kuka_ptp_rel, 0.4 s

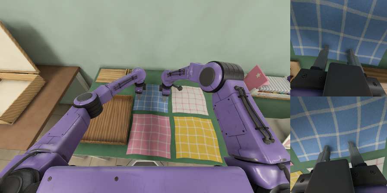R joints 107 -3 14 66 -5 -50 -50, 589 -144 14, 0 1 -100, 99 -11 0, 50. L joints 71 3 94 43 -77 -94 -27, 608 40 15, -1 0 -100, -99 11 1, 50. Torso joints 757. Base. Head 0 55. Camera 122 0 682, 57 0 -82, 0 -100 0

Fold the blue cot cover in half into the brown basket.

R: PTP_REL {A1 -0.53, A2 -0.01, A3 0.05, A4 -0.56, A5 -0.15, A6 -0.09, A7 -0.39}
L: PTP_REL {A1 -0.09, A2 -0.28, A3 -0.20, A4 -0.55, A5 -0.14, A6 0.43, A7 -0.43}
L: GRIP(47.6)
